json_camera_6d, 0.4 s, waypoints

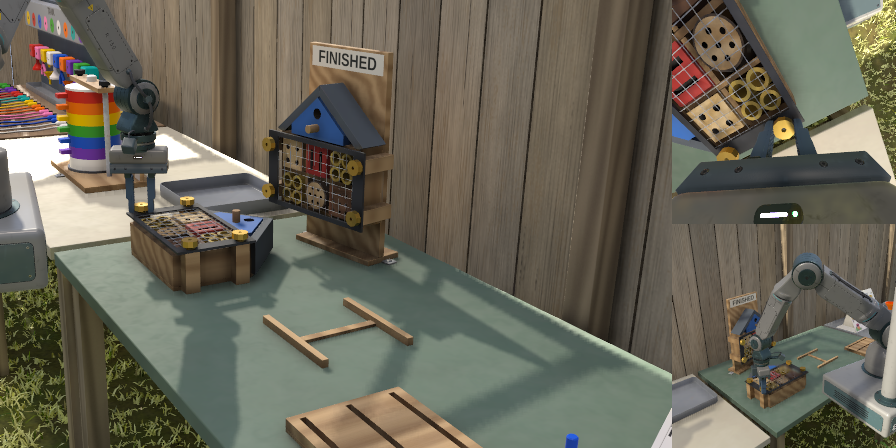R -394 -37 1749, -3 95 31, -99 1 -11, 27. Base. Camera 597, 3 -95 -30
{"arm": {"position": [-0.394, -0.037, 1.749], "rotation": [0.105, 0.311, -0.945, -0.994, 0.007, -0.108], "gripper": 0.027}, "base": [0.000, 0.000, 0.000]}

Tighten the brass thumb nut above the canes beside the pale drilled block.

{"arm": {"position": [-0.394, -0.040, 1.747], "rotation": [0.096, 0.315, -0.944, -0.995, 0.008, -0.098], "gripper": 0.040}, "base": [0.000, 0.000, 0.000]}
